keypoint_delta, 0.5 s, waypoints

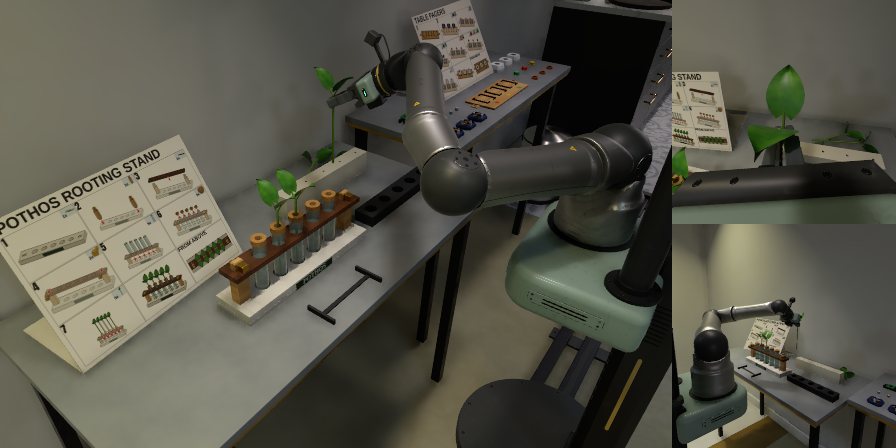R -3 429 1111, -80 49 35, 40 0 91, 4. Camera 1523, 0 57 82, 100 0 0

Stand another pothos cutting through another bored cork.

R455506336503502505499502497
